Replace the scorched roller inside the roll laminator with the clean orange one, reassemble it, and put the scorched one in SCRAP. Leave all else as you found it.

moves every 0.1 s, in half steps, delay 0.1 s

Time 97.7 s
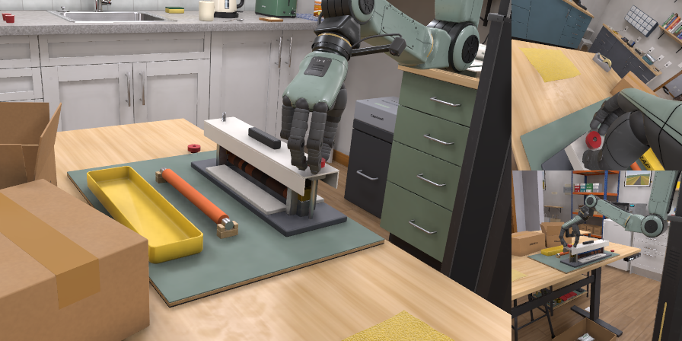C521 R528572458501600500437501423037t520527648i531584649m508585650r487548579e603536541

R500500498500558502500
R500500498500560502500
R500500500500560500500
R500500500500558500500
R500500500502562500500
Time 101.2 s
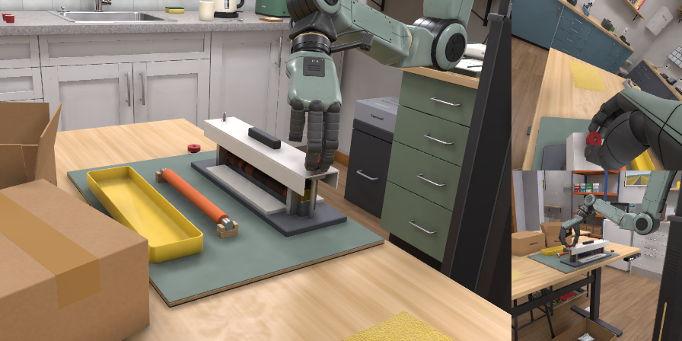C521 R528572458500600500513500401021t520536648i531575649m508576649r487551567e589534533

R500502498500420500500t500514496i499496499m500494498
R500500498502418498500i499495499
R500500498502420498500t500516495i499494498m500493497
R500500498502438498500t500508498i500497499m500496499
R502500498502470498500t500499500i500501500m499500500
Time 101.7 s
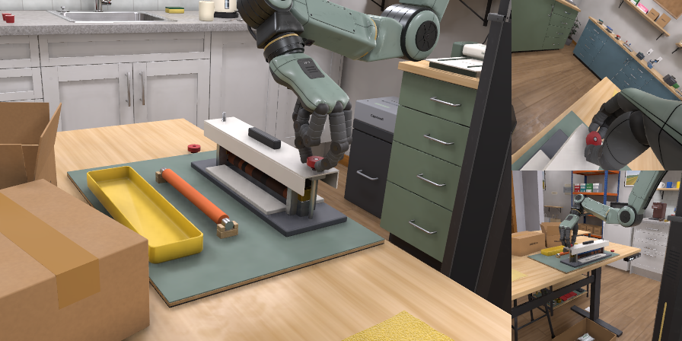C521 R528572458500600499575499434020t520536648i530575649m508576649r487551567e572527522

R502500498502512500500m500501500
R502500498502552500500i500501500
R502500500500574500500t499500500i500501500m500502500
R502500502500580500500i500502500m500502500
R502500500500582500500t501496500i500505500m500506500r500500501
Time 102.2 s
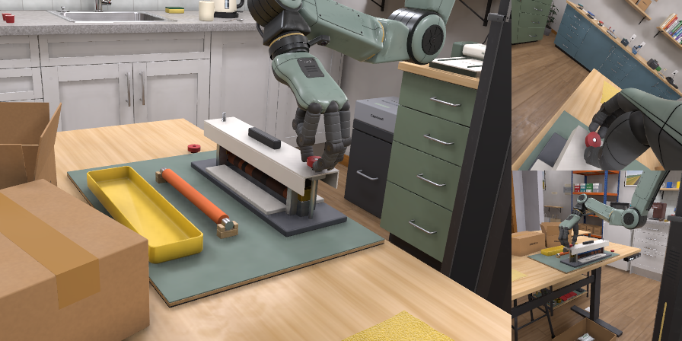C521 R528572458500600500538500407026t519533649i531577649m508578649r487551567e582532529

R502502500500582500500t501495499i500506500m500506500r500498506
R502502500500580500500t501495500r500497509
R500500500500574502500t500498500r500497508
R500500500502570502500i500501501r500499506
R500500500502566502500r500500504
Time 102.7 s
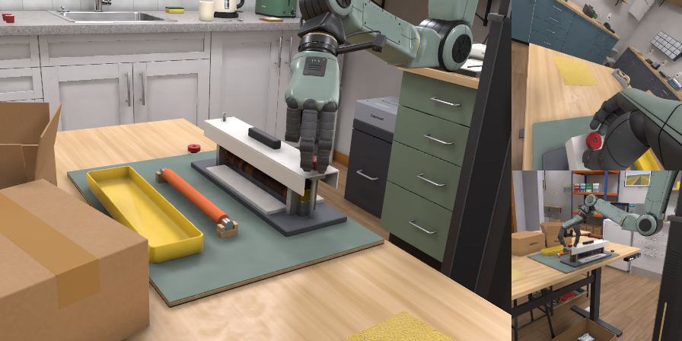C521 R528572458501600500466500406037t520528648i531583649m508584649r487548577e599535539

R500500500500562502500
R500500500500560502500
R502500500500560502500
R500500500500558502500
R500502500500558500500
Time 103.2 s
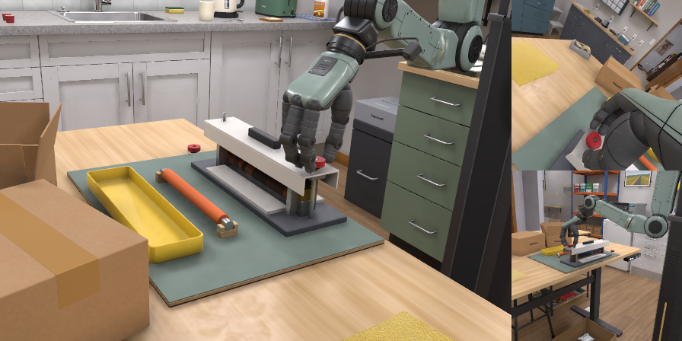C521 R528572458500600499420500440037t520528648i531584650m508584649r487548579e604536543

R500500500500560500500
R500500498502560500500
R500500498502564500500
R500500500500568500500i500498500
R500500500500572498500t499504501i500495500m500496501
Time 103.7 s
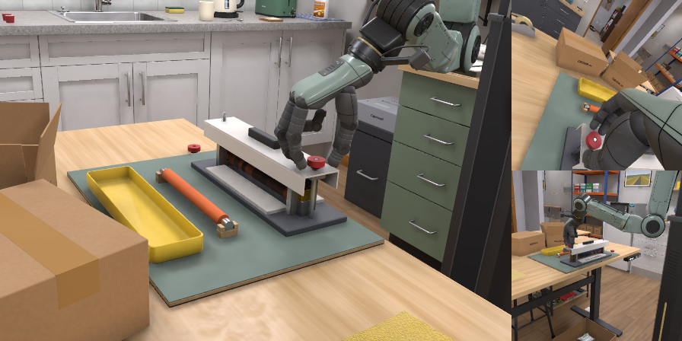C521 R528572458500600499400500497037t520528648i531583650m508584649r487548579e601535536

R500500500502578498500i500494500
R500500498502580498500t500505500i500494500m500495500
R500500498502578498500t500506500m500495500
R500500498502552498500t500506499i500498499m500497499
Rt501512497i499495498m500495498r500501497
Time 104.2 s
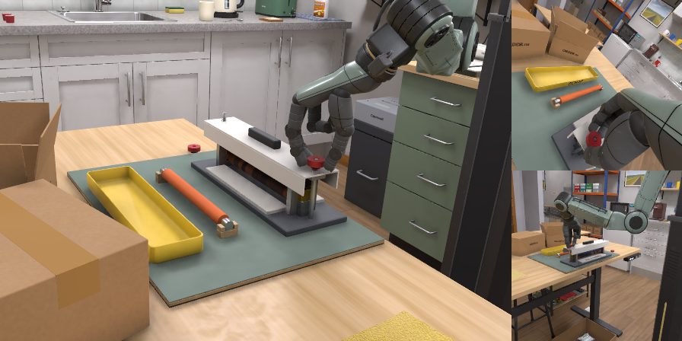C521 R528572458499600500420500560023t519534649i531576650m508578650r487548579e593532519

R500498502500502498500t502516495i499492498m500493497r500500496
R500498502i499493498
R500498502500498500500i499493498m500493497r500500497
R500498502500474500500r500500497
R500498502500442500500t501513496i499494498r500500497
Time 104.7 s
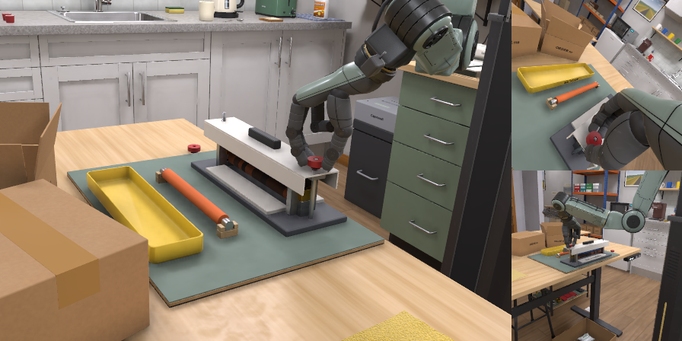C521 R528572458500600500416500554020t520536648i531575649m508577649r487549574e594532520

R500498502500426500500m500494498r500501497
R500498502498422500500r500501497
R500498500498424500500t500515496r500501497
R500498500498426502500t500516496i499493498r500501497
R500498500498430502500t500517495i499492498m499493497
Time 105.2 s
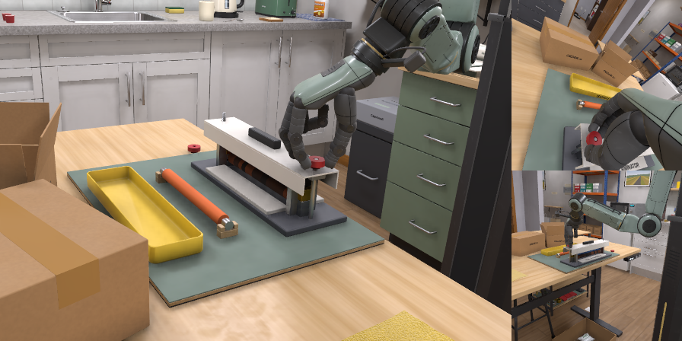C521 R528572458500600500401501485020t520536648i531575649m508576649r487550569e602535537

R500498500498436500500t500516495r500502498
R500498500498440500500t500514496i499493498m499493498
R498498500498442502500t500513496i499494498m500494498
R500498500500442500500t500512497
R500498500500442500500t500512497i499495499m500496498
